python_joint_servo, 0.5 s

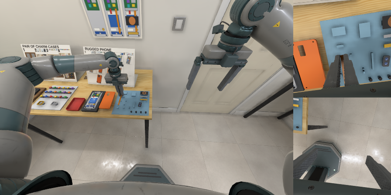R joints 91 46 -59 123 -71 115 -98, 467 -235 1088, 0 0 -100, 0 -100 0, 128. L joints 90 40 -97 103 -92 83 -117, 607 210 868, 0 0 -100, 0 -100 0, 9. Torso joints 656. Base. Camera 134 4 1379, 66 3 -75, 5 -100 0
right.servo_j([1.591, 0.801, -1.036, 2.147, -1.239, 2.011, -1.716])
right.gripper.move(0.128)
left.servo_j([1.573, 0.702, -1.689, 1.791, -1.603, 1.455, -2.050])
left.gripper.move(0.009)
torso.move(0.656)
base.move(0.000, 0.000, 0.000)

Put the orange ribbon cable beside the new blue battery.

right.servo_j([1.587, 0.802, -1.038, 2.150, -1.243, 2.009, -1.717])
left.servo_j([1.572, 0.932, -1.678, 1.742, -1.592, 1.463, -2.332])
torso.move(0.658)
